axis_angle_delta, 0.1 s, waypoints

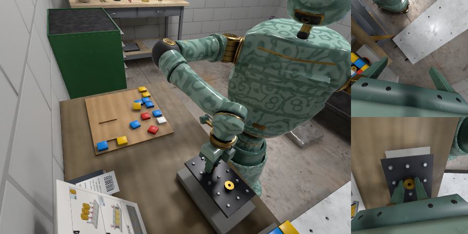R 506 -143 117, 0 0 -100, -91 42 0, 26. L 506 355 257, 0 0 -100, 0 100 0, 110. Base. Camera 882 -148 625, -70 -25 -67, -40 91 7

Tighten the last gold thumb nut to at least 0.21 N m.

right position: 0.1 -0.1 0.0; rotation: 0.00 0.00 -1.00 39.8; gripper: 0.0
left position: 0.0 0.0 0.0; rotation: -0.98 -0.16 0.11 0.1
base: 0.0 0.0 0.0
